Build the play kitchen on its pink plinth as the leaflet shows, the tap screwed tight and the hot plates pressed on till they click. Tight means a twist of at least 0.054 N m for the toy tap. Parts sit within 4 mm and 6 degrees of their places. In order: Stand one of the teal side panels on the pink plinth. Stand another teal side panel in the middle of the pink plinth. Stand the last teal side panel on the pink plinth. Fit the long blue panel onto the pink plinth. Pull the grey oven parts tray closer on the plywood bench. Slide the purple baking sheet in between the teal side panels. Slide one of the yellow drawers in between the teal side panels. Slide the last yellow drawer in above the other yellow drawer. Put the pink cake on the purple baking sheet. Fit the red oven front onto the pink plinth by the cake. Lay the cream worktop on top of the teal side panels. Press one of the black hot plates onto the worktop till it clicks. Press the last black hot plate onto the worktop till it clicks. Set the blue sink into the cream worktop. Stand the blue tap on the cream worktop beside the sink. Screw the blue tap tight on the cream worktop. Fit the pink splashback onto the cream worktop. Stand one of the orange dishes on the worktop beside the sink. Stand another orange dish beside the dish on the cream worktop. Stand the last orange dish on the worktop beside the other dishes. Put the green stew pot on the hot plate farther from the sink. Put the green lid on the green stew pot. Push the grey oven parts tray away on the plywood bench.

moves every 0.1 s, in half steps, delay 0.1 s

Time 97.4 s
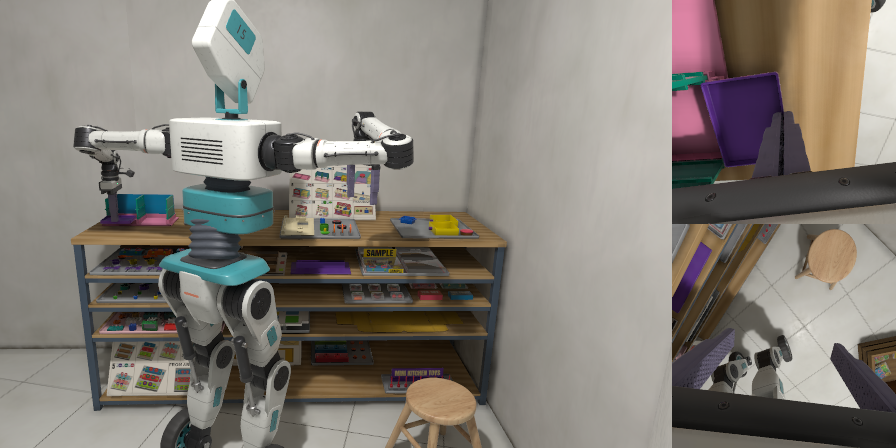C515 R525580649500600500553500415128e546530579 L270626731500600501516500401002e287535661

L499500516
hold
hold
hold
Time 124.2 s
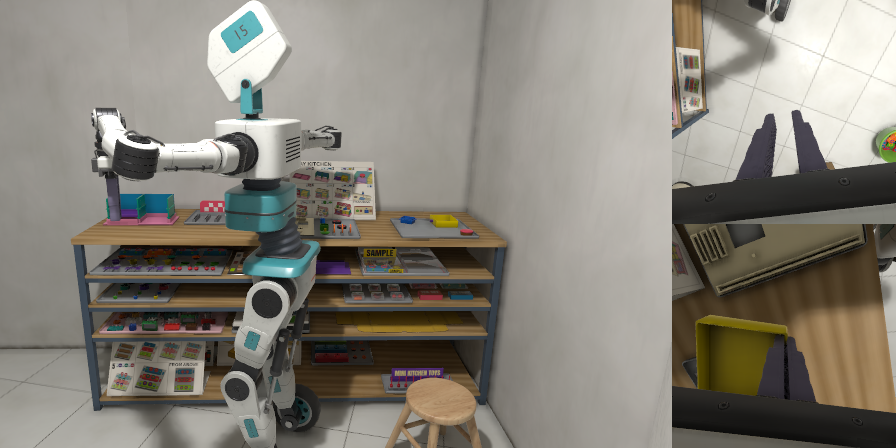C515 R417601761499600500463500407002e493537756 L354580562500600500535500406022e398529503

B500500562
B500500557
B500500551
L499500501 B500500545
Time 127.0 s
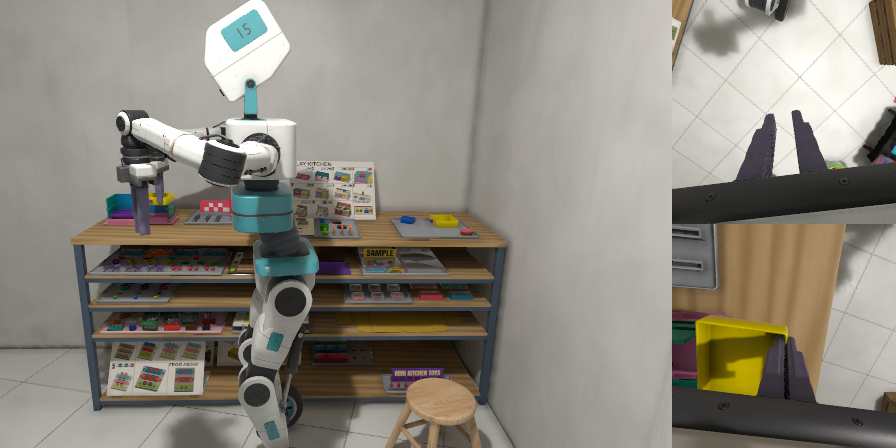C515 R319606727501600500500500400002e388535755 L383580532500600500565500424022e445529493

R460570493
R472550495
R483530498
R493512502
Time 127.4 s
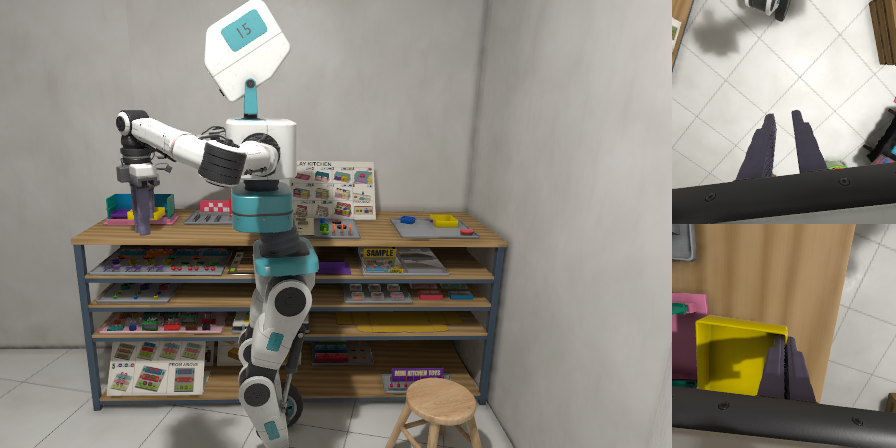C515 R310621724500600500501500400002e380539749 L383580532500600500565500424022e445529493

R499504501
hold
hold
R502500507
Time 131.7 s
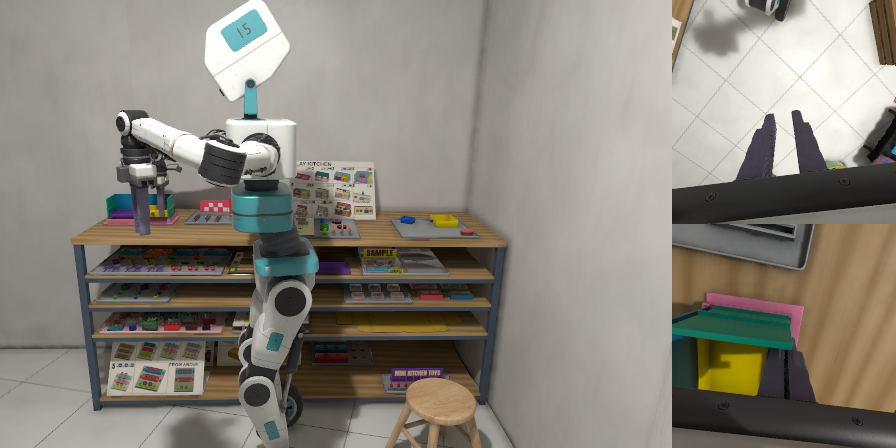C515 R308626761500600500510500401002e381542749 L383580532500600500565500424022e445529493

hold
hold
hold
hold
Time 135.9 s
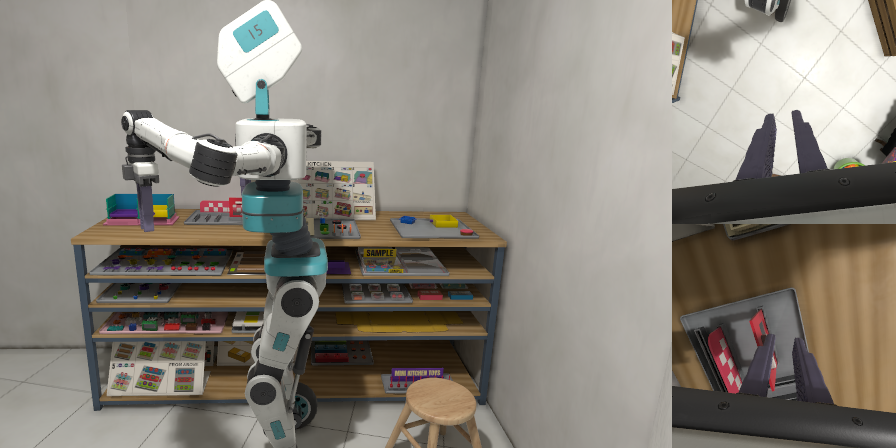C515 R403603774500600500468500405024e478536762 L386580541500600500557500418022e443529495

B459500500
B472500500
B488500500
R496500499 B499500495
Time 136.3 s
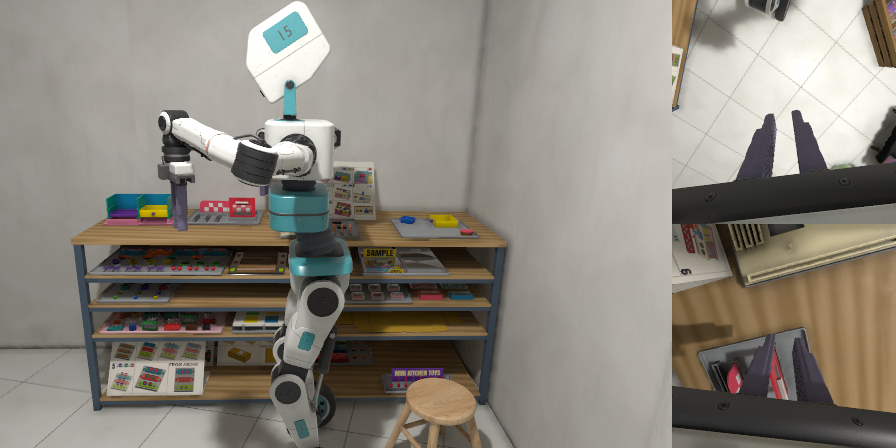C515 R422603776499600500468500405024e496536764 L405579543500600500557500418022e461529497

B502500486
B501500475
R504500501 B500500464
R503500503 B499500454
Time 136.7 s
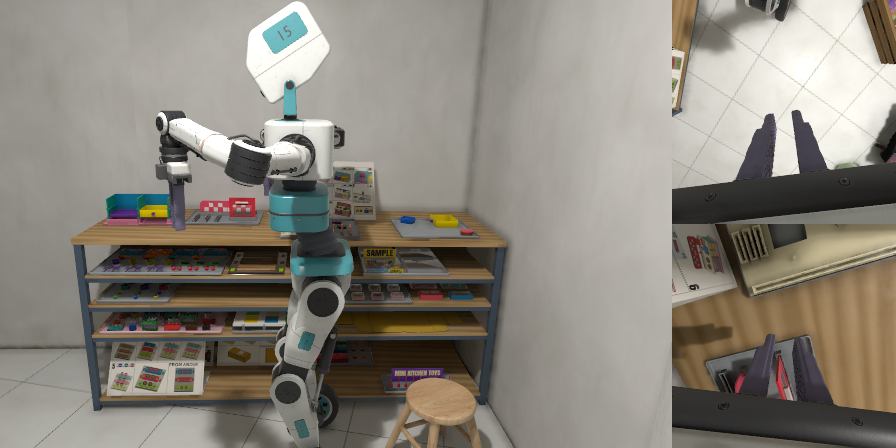C515 R428603778500600500465500406024e502536763 L400580547500600500553500415022e456529498

R501500501 L499500501 B499500446
L499500501 B500500439
B500500433
R500500500 B500500428
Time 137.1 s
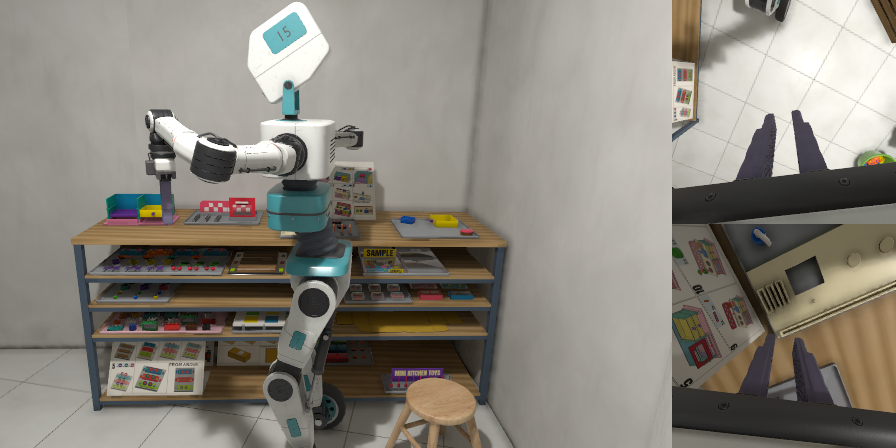C515 R453603786500600500450500414024e523536758 L387580561500600500539500408022e434529505

B500500425
B500500423
L499500501 B500500423
B500500424
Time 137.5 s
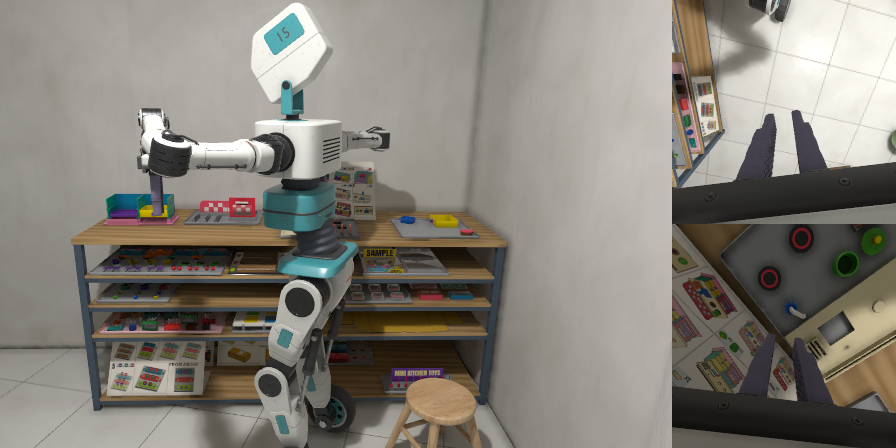C515 R488603789500600500431500427024e550536746 L373580585500600500517500401022e405529520

L500500500 B500500427
B500500432
B500500438
B500500446
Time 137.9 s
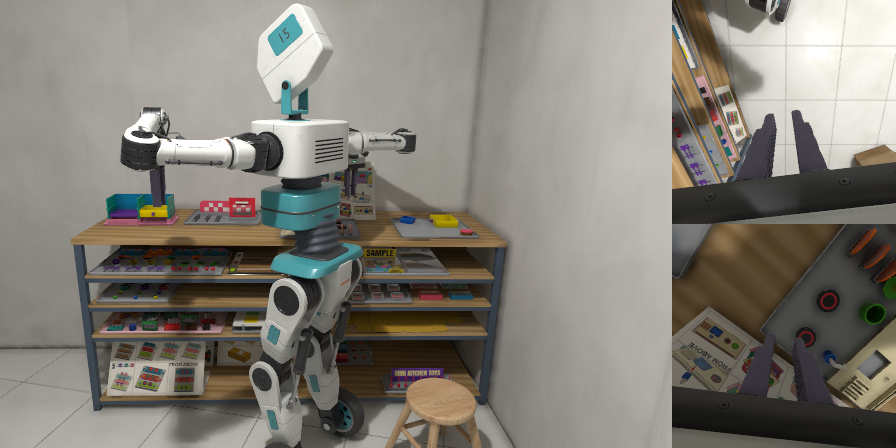C515 R523603784500600500417500445024e574536728 L365580612500600500494500400022e381529540

B500500454
L501500499 B500500463
R499500501 B500500473
L499500499 B500500484
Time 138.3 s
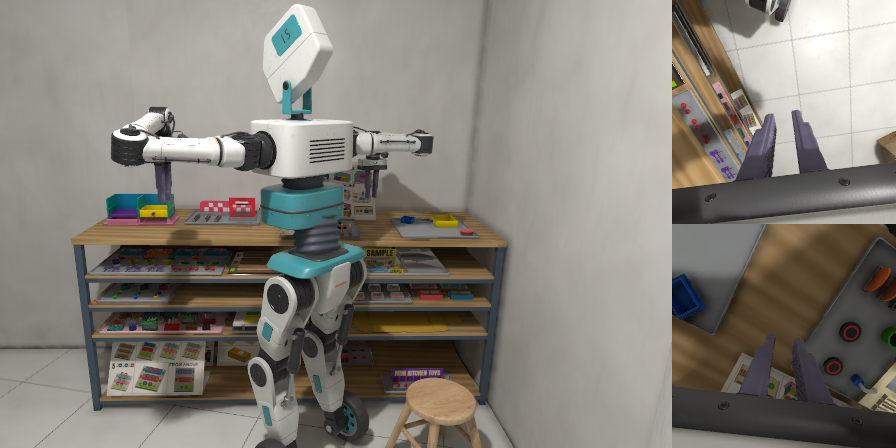C515 R544603776500600500409500458024e587536713 L363580629500600500480500402022e368529556

R497500500 L499500499
L500500497
hold
L500500500
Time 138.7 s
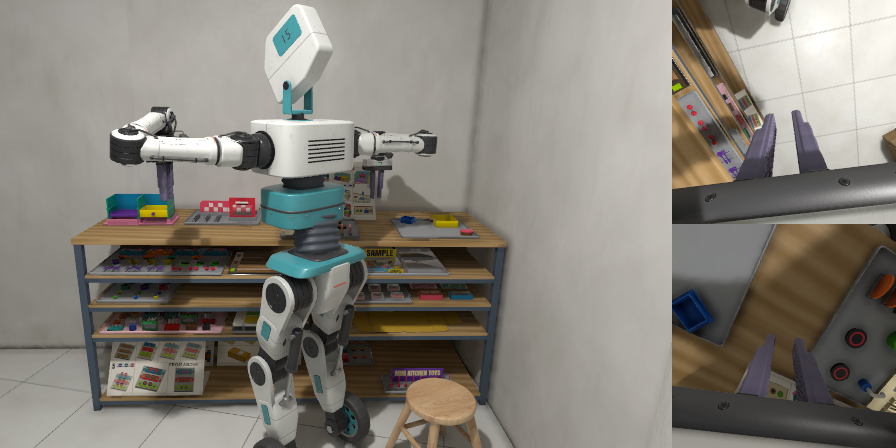C515 R548603775500600500408500460024e589536711 L363580632500600500477500403022e367529559

hold
hold
R503500500
R513504501500502500500
R528508502500504500500
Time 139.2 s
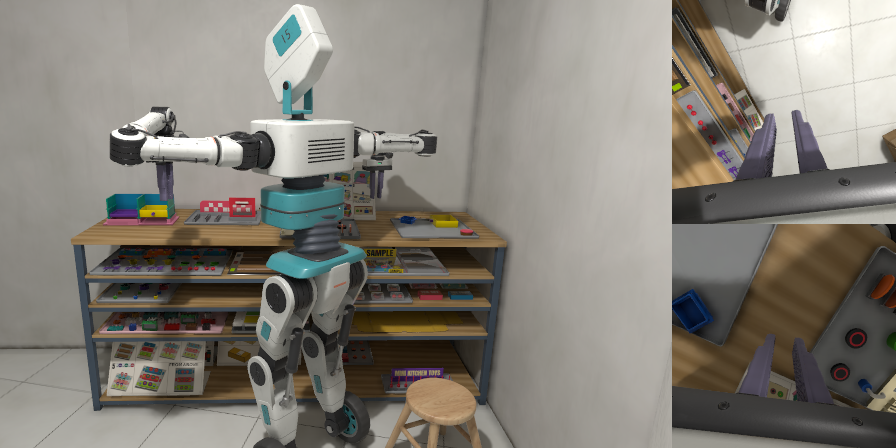C515 R548603775500600500408500460024e589536711 L363580632500600500477500403022e367529559

R554514504500506500500
R578520507500510500500
R594526508500514500500e506504473
R601528509500514500500e505510477
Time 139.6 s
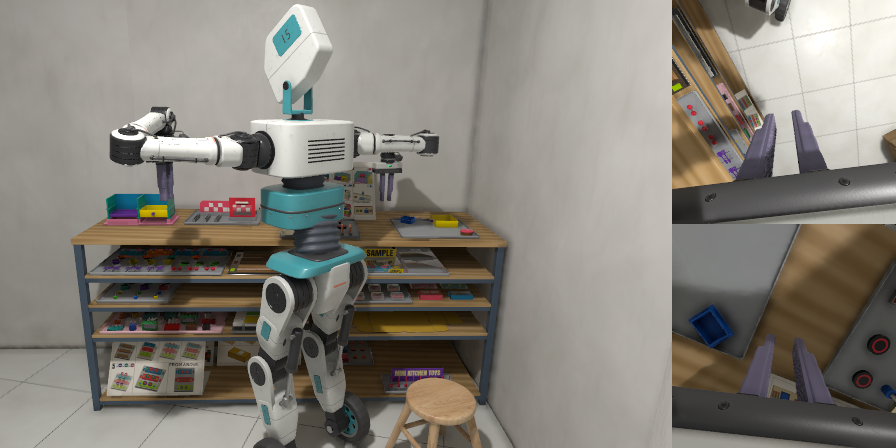C515 R562607776500600500406500466024e590535707 L363580632500600500477500403022e367529559

R604528509501514499500e502508486
R605526508501514499500e501506493
R605526508501514499500e500508497
R604528509501514499500e497512509
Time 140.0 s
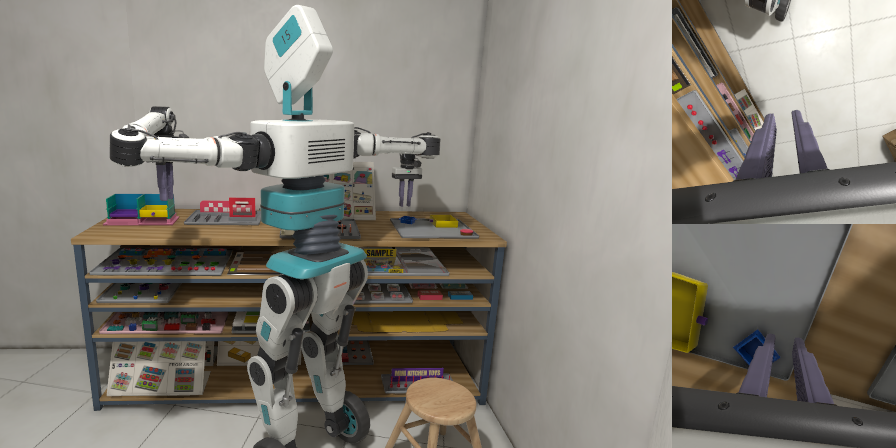C515 R585613779499600500403499477024e590537704 L363580632500600500477500403022e367529559

R604528509501512499500e495512517
R604528509501512499500e494512530
R595526509500512497500e490512537
R585522508500512497500
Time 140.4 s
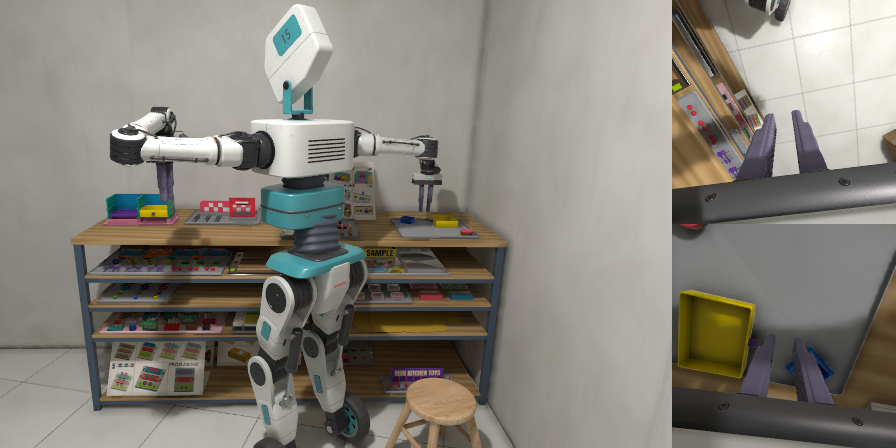C515 R608619781499600500401499487024e589540708 L363580632500600500477500403022e367529559

R561514508501508499500
R537510504501504499500
R516504504
R504500504
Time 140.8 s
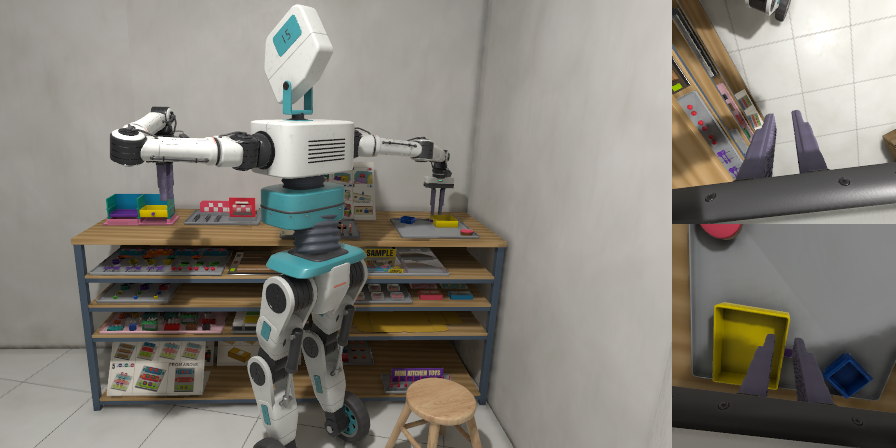C515 R620622782499600500400499492024e587542716 L363580632500600500477500403022e367529559

hold
hold
R496512502500502500500
R494526503
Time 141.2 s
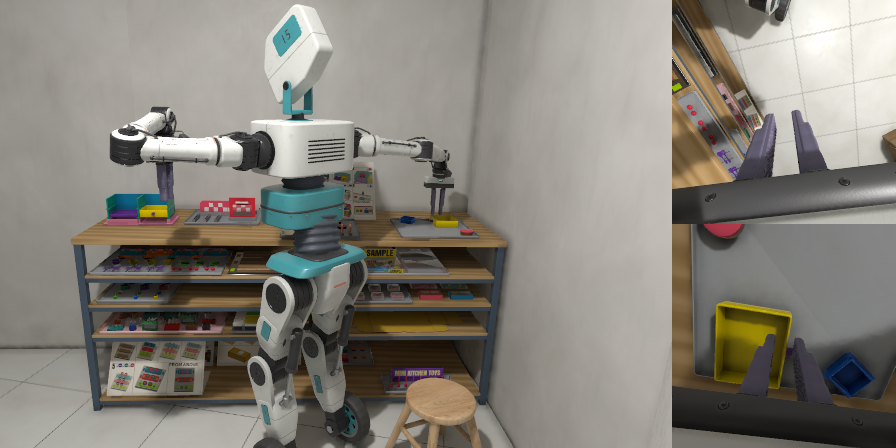C515 R620623783500600501400500492024e586542716 L363580632500600500477500403022e367529559

R494536503
R496538502501500499500
R497534503
R499526501
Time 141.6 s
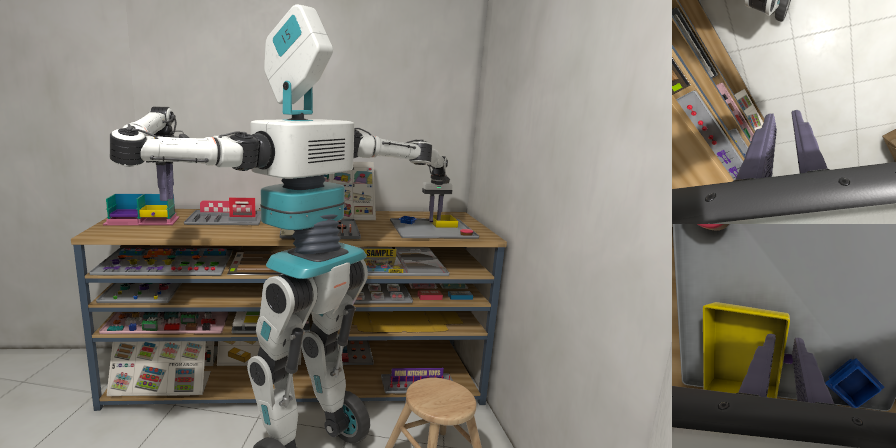C515 R619630783500600501400500492024e586545717 L363580632500600500477500403022e367529559

R500514500
R500504500
hold
R500500500500500500476
hold
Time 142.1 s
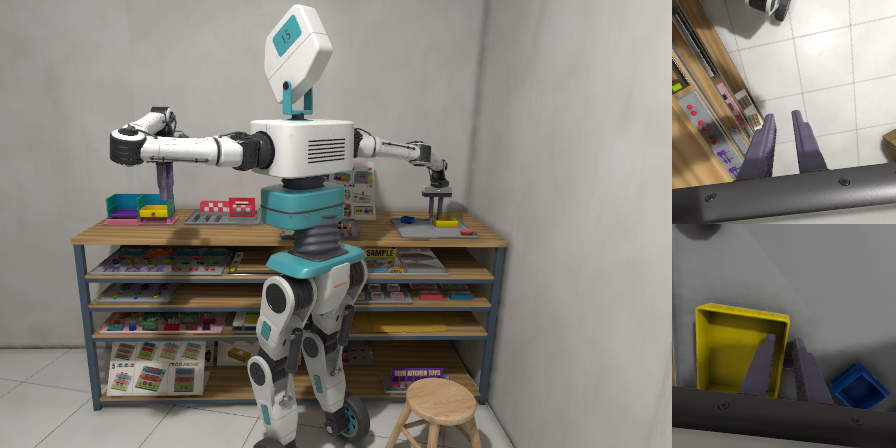C515 R619633783500600501400500492024e585546718 L363580632500600500477500403022e367529559

hold
hold
hold
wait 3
R500486500
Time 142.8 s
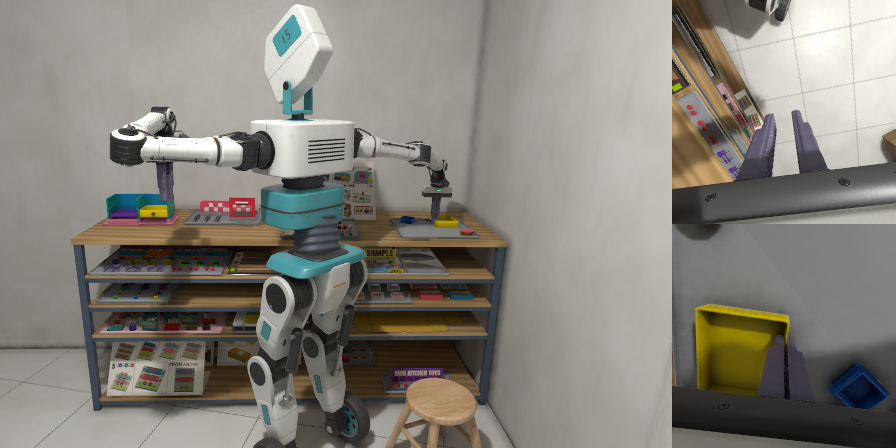C515 R619633783500600501400500492002e585546718 L363580632500600500477500403022e367529559

R496472499
R477458495e513484474
R456446492e517478458
R432442488e518472454
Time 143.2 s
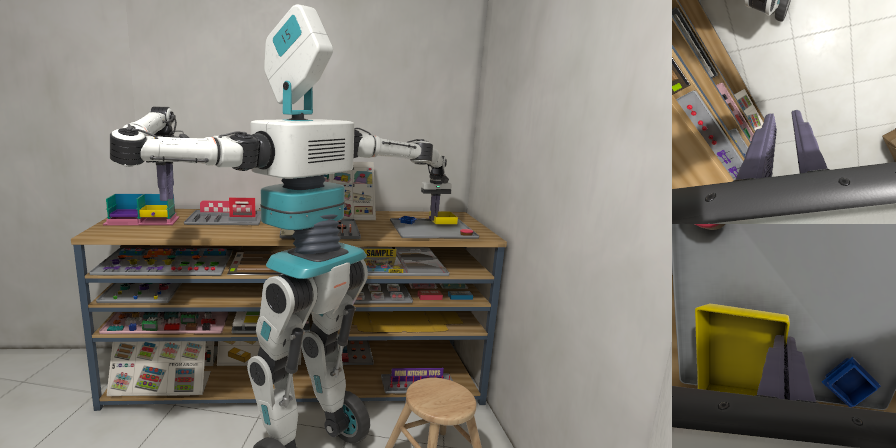C515 R616628783500600501400500492002e587544715 L363580632500600500477500403022e367529559

R415446486e514476453
R407450485
R407450485
R406450484
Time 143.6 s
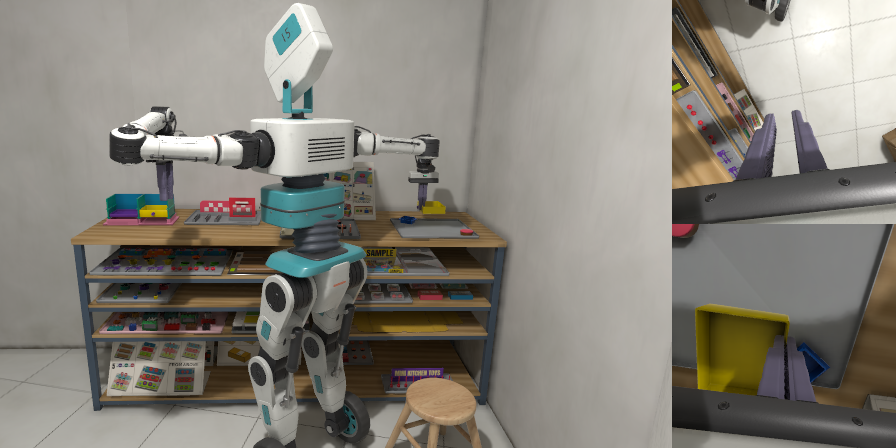C515 R599615780501600502400501492002e590538704 L363580632500600500477500403022e367528559

R405450485e504486487
R406450486e501494496
R406450486e501494501
R407450485e497490509 Le500498500
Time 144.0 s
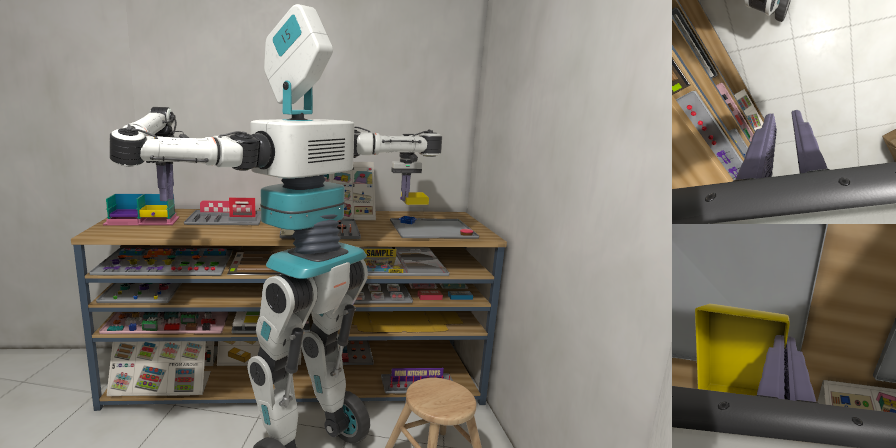C515 R579604776501600502400501492002e591534700 L363580632500600500477500403022e367529559

R407450485e496490516
R405450485e495496526
R406450486
R413454488
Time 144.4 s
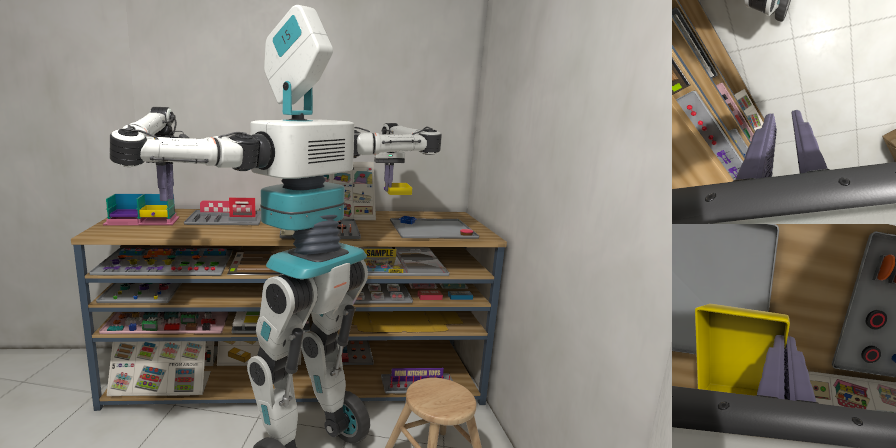C515 R559592772501600501400501492002e591533703 L363580632500600500477500403022e367529559

R425460487e490476534
R445470492e491476527
R466482496
R484492499
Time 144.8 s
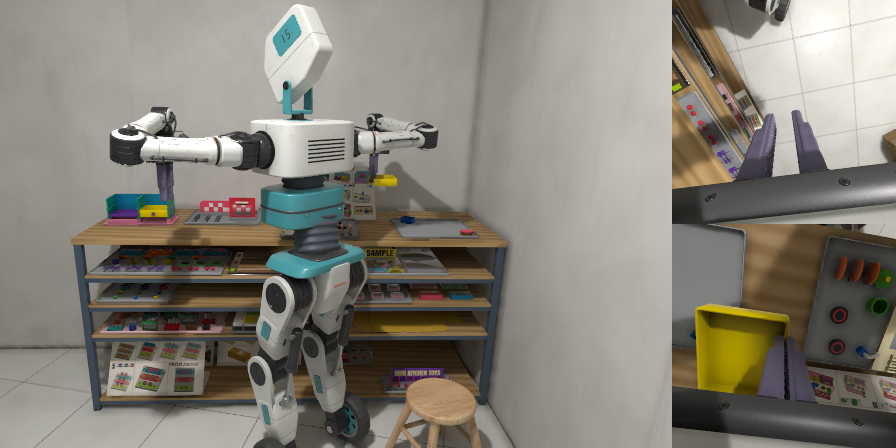C515 R542584769501600501400501492002e589529710 L363580632500600500477500403022e367529559

hold
hold
hold
B500500503
B500500510
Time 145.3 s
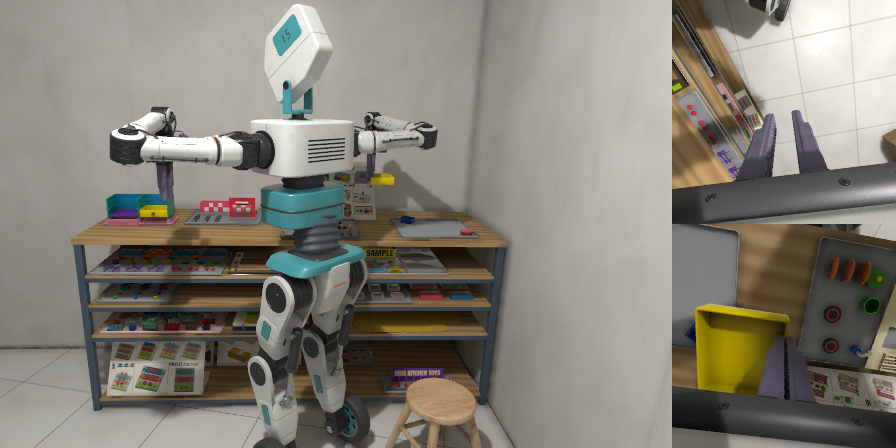C515 R540583768500600501400500492002e588528711 L363580632500600500477500403022e367529559

B500500520
B500500531
L500500497 B500500542
R497498500 B500500551
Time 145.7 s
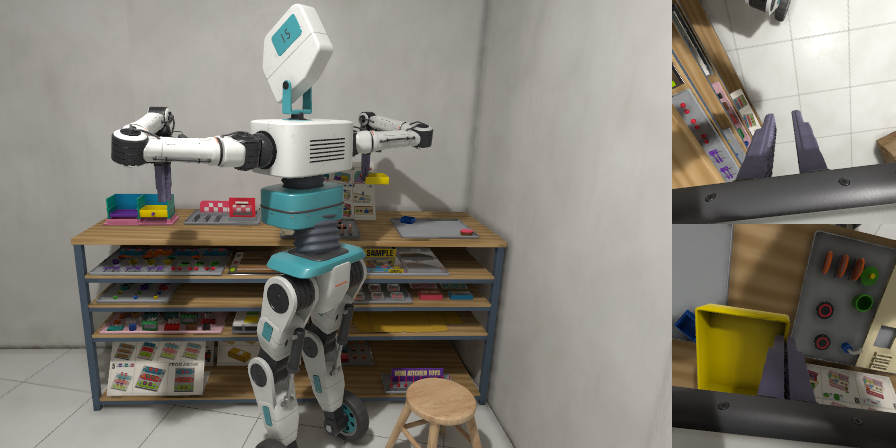C515 R533583771500600501401500487002e584528717 L363580625500600500483500402022e371529552

B500500558
B500500564
B500500570
R500500500 B500500574
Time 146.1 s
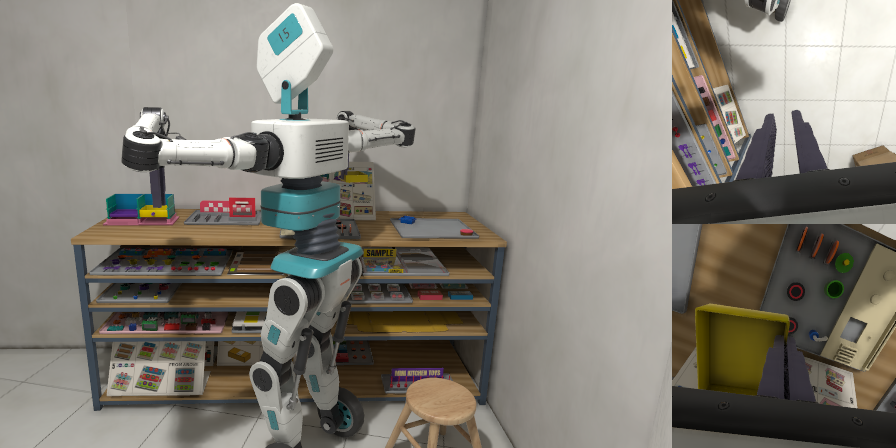C515 R507583778500600501405500469002e567528734 L367580604500600500500500400022e388529534

B500500576
B500500577
L501500499 B500500577
B500500574
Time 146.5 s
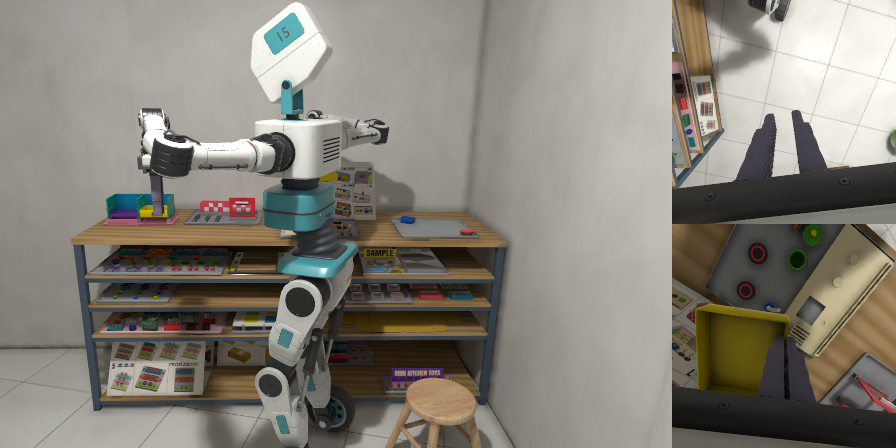C515 R473583780500600501415500448002e542528751 L377580578500600500523500403022e414529514

B500500570
B500500565
B500500558
B500500550
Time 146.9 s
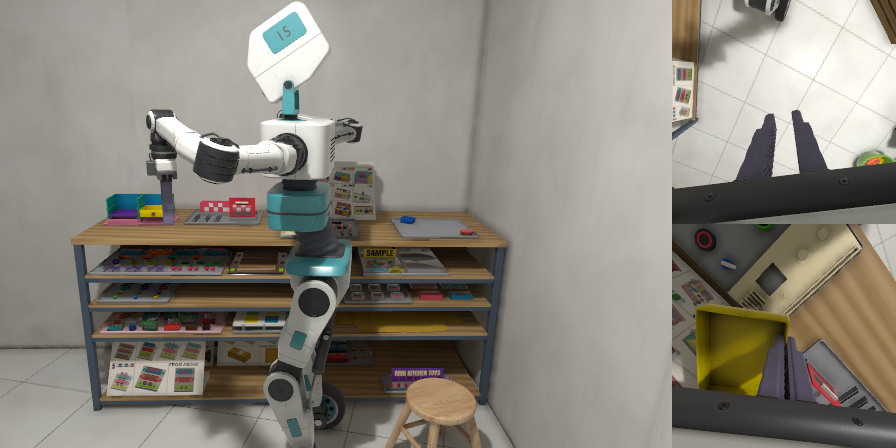C515 R442583774500600501428500431002e515528761 L392580556500600500544500410022e442529502

L499500501 B500500542
B500500532
R501500501 B500500521
B500500511
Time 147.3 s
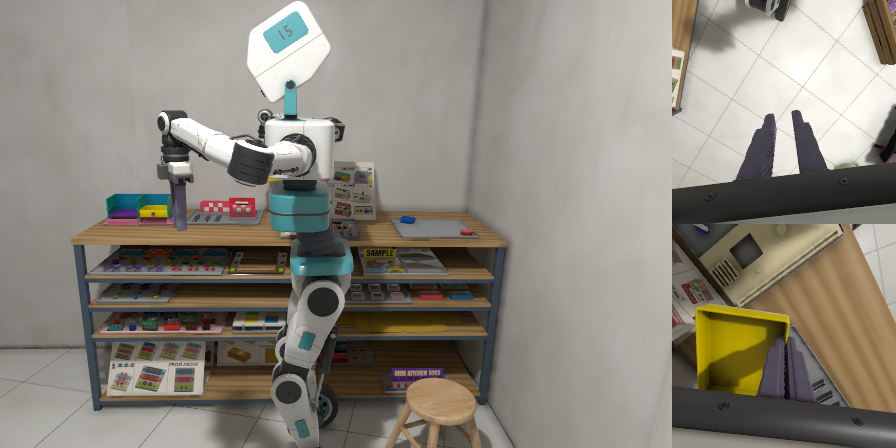C515 R424583767500600501438500422002e498528764 L403580544500600500556500417022e460529497

R501500501 L499500501 B505500503
R501500501 B518500499
B533500499
B545500500
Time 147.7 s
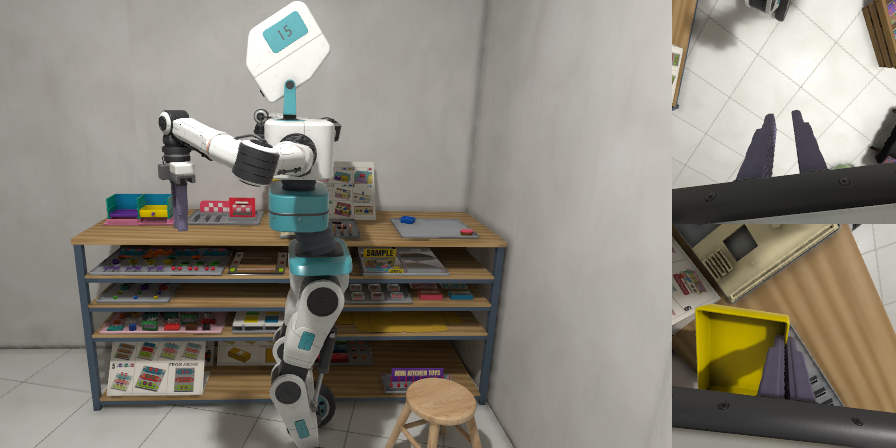C515 R419582766499600501439500421002e493528763 L402579543499600500557500418022e459529497

B550500501
B547500501
B537500500
B522500500
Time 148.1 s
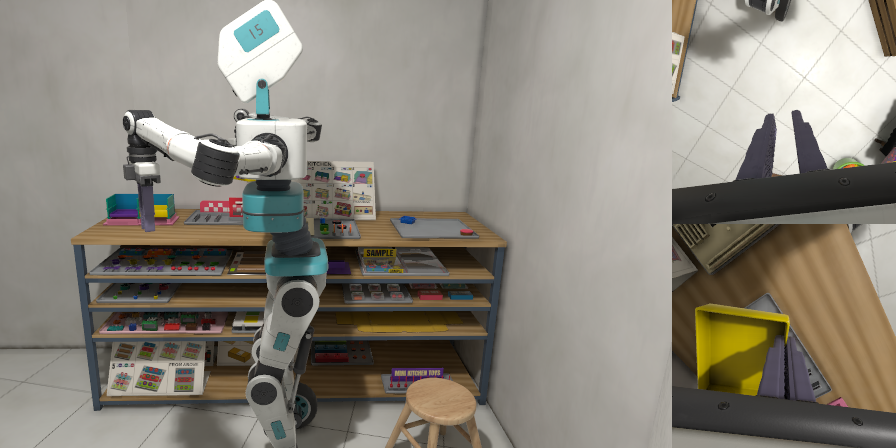C515 R397583764500600501439500420002e472528762 L381580540500600500557500418022e438529495

B507500503
B499500515
B498500529
R497498497 L500500497 B499500536
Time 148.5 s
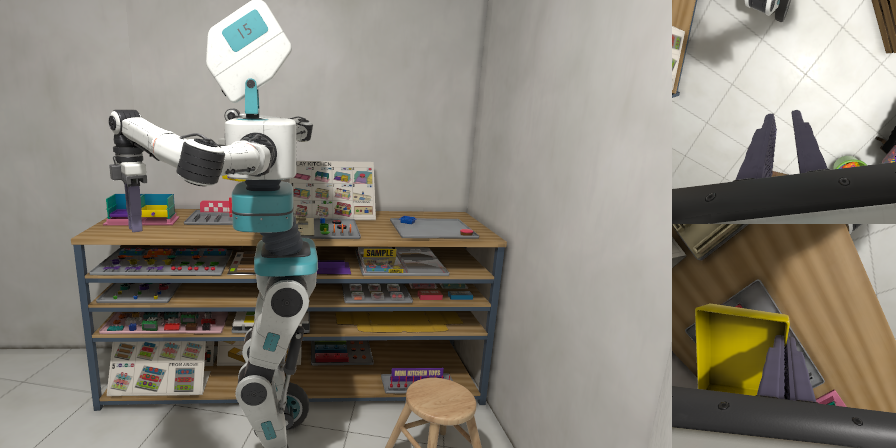C515 R390583762499600500441500419002e464528761 L377580539500600500559500419022e435529494

B500500529
R500500500 L500500500 B501500513
R503500503 L500500503
hold
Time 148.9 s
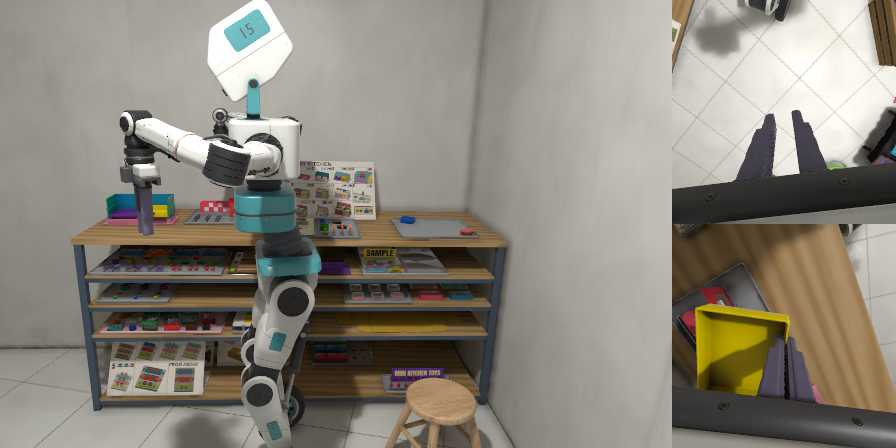C515 R379582756500600501448500415002e453528762 L385580532500600500565500424022e447529493

hold
hold
R488502495500498500500
R473508488500494500500
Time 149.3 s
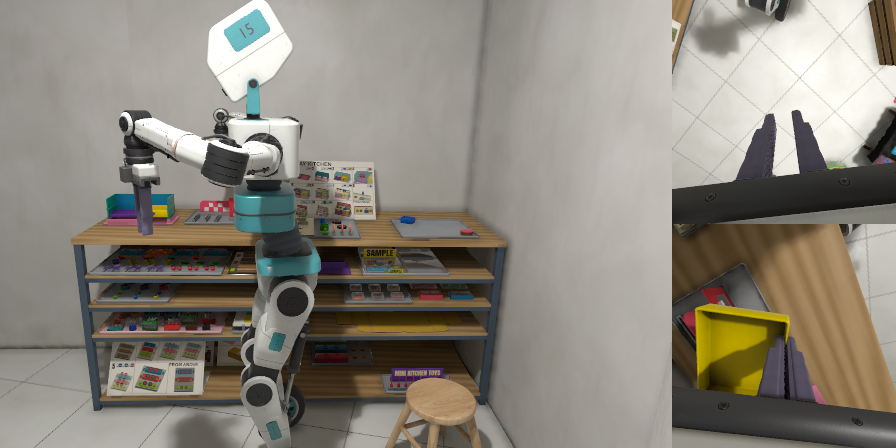C515 R380583757499600501447500415002e454528761 L385580533500600500565500424022e446529493

R448514476500488500500
R427518467500484500500
R411522461501480501500
R405526458501478501500
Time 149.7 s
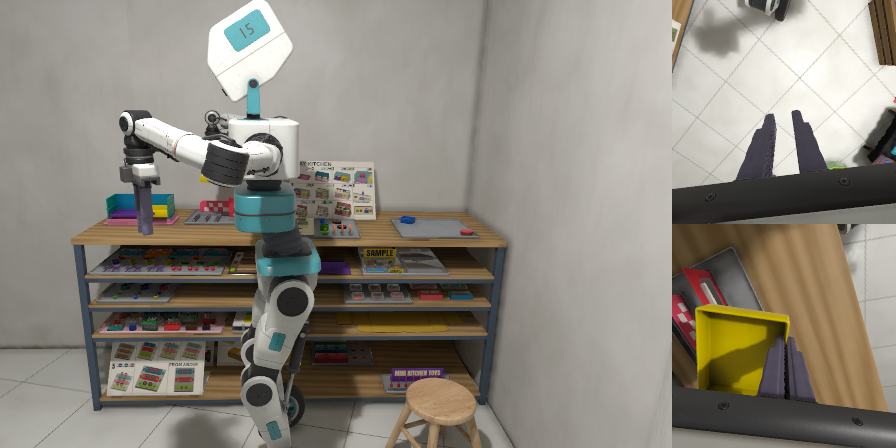C515 R369585751500600500455500411002e443528764 L385580533500600500565500424022e446529493

R404526457501478501500
R402524455500478503500
R402524455500478503500
R404526457501478501500
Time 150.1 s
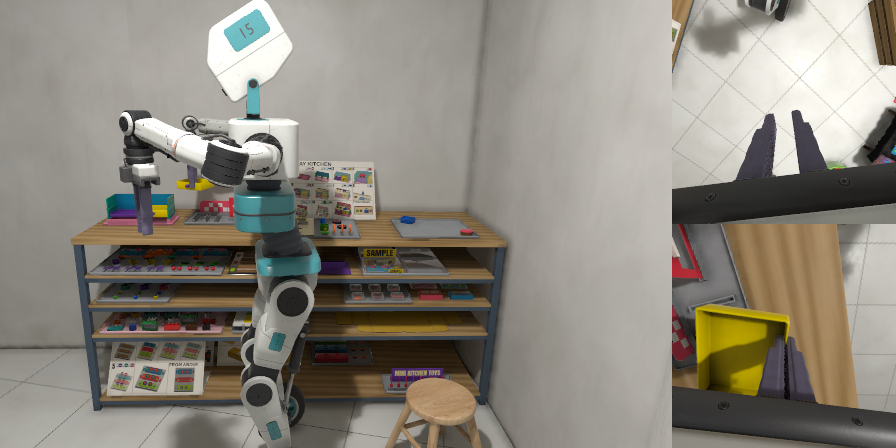C515 R348591741500600500470500405002e419531765 L385580533500600500565500424022e446529493

R404526457501478501500
R404526457500478503500e404518468
R405534458500480503500
R409540462500480503500
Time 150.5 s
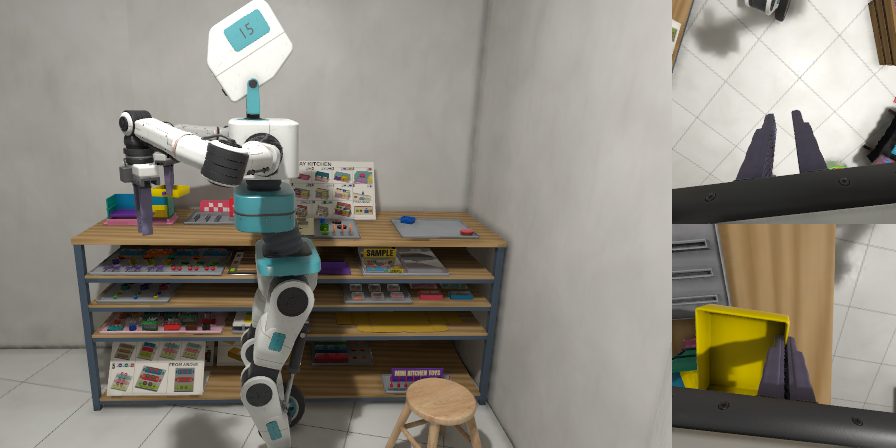C515 R327597731500600500487500401002e397537758 L385580533500600500565500424022e446529493

R421552467501482501500
R435554473500486503500
R456544483500490503500
R476528494500494503500
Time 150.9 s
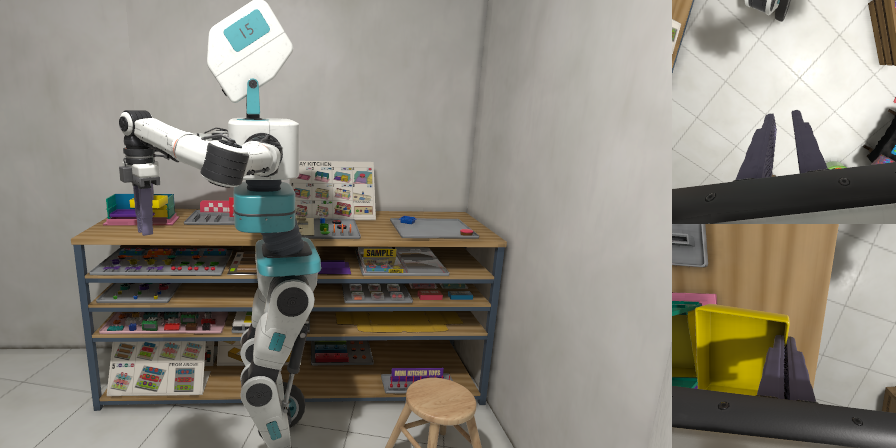C515 R310608722500600500500500400002e381541748 L385580533500600500565500424022e446529493

R490514499
R497504500501500501500
hold
hold
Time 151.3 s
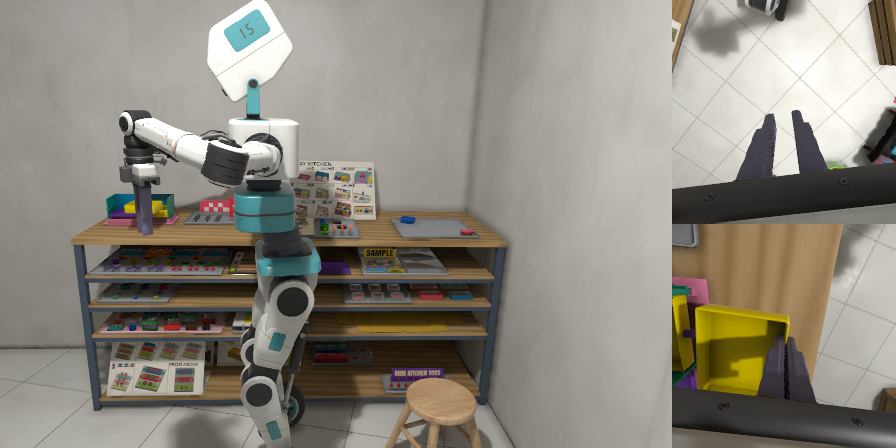C515 R306612721499600500503500400002e378543746 L385580533500600500565500424022e446529493

R500500511
R501502523
R503508532500502500500
R503512538500502500500
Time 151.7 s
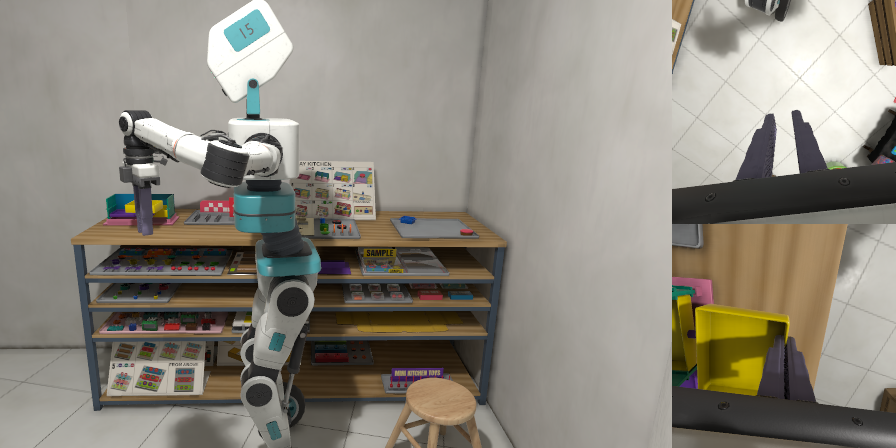C515 R306612723499600500503500400002e379543746 L385580533500600500565500424022e446529493

R500512533500502500500
R498508520
R499504510
R500502503
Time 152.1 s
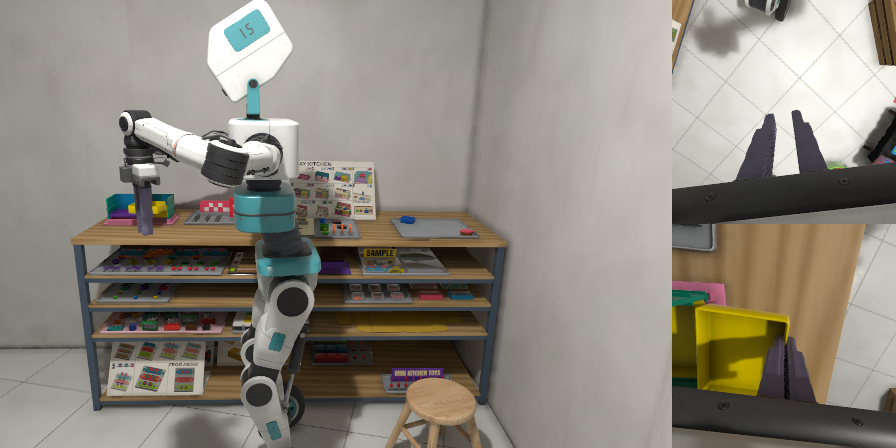C515 R306615730499600500501500400002e380543747 L385580533500600500565500424022e446529493

hold
hold
R500500506
R502500513
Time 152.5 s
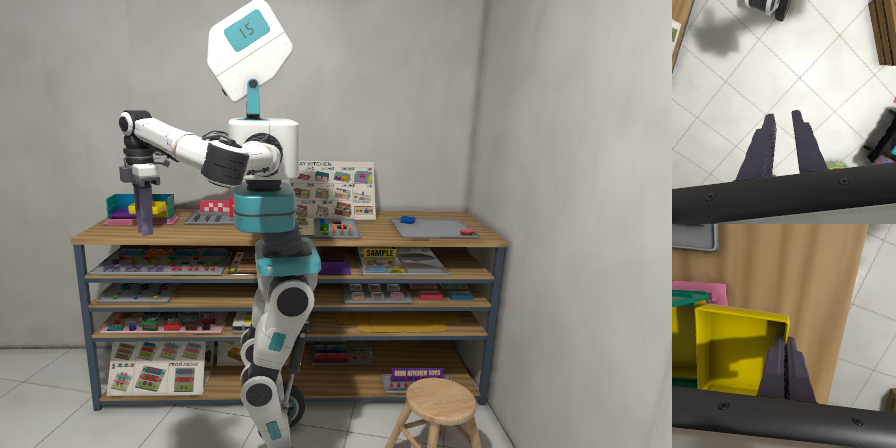C515 R306615730499600500502500400002e380543747 L385580533500600500565500424022e446529493

R501500514
R499500513
R498500511
R496500510
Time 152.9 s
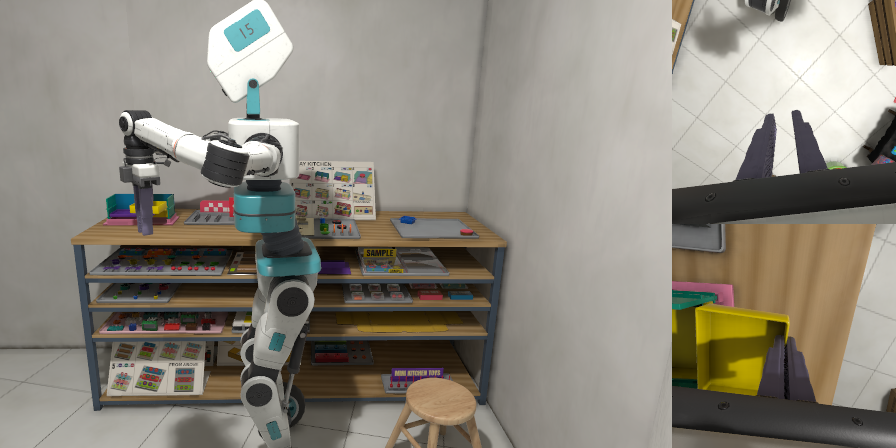C515 R306615733499600500502500400002e381543748 L385580533500600500565500424022e446529493

R495500509
R496500510
R499498510
R499498510
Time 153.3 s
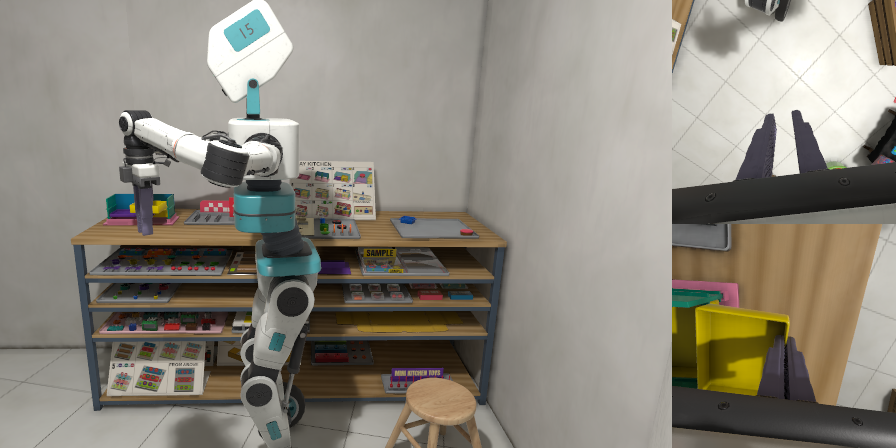C515 R305615735499600500502500400002e380543747 L385580533500600500565500424022e446529493

R499500507
R500500503
hold
hold
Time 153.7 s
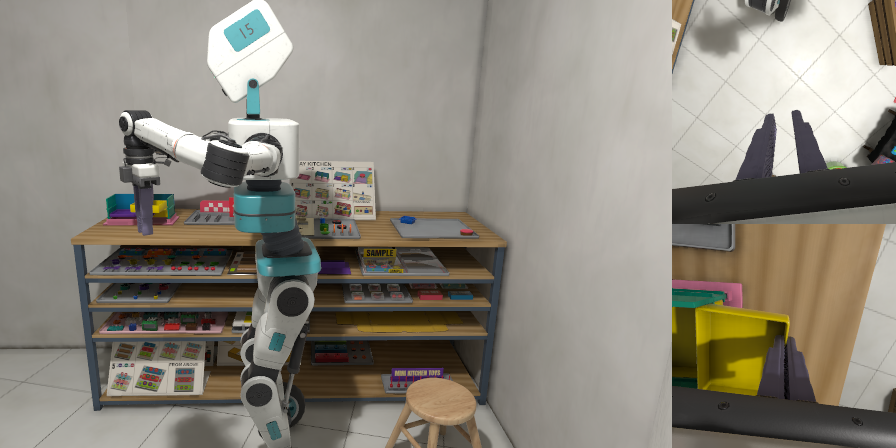C515 R305615737499600500501500400002e380543747 L385580533500600500565500424022e446529493

R503500508500496500500
R503500517500494500500
R505500524500492500500
R505498530500492500500
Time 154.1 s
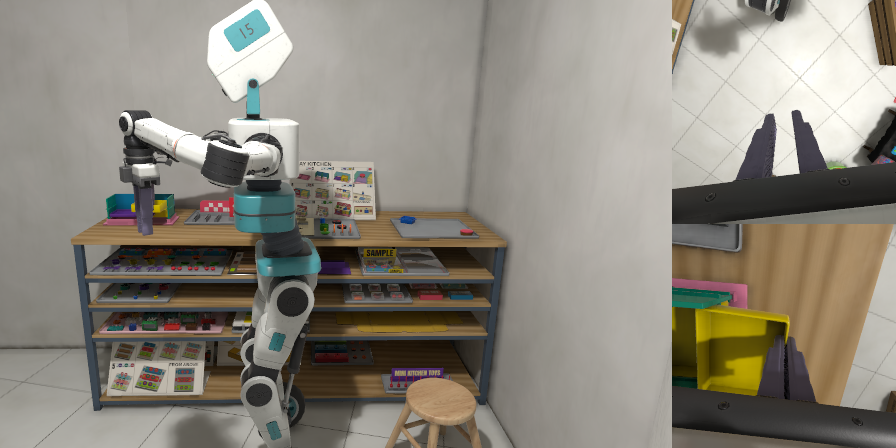C515 R306615739499600500505500400002e381543748 L385580533500600500565500424022e446529493

R504498539500492500500
R502500545500494500500
R499500548
R498500550
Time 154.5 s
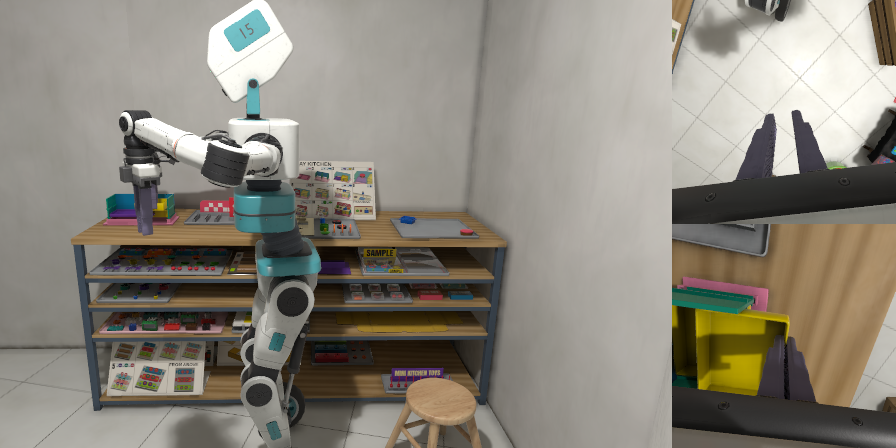C515 R306615748499600499510499401002e382543749 L385580533500600500565500424022e446529493

R496498551
R496500548
R496504537
R497506521
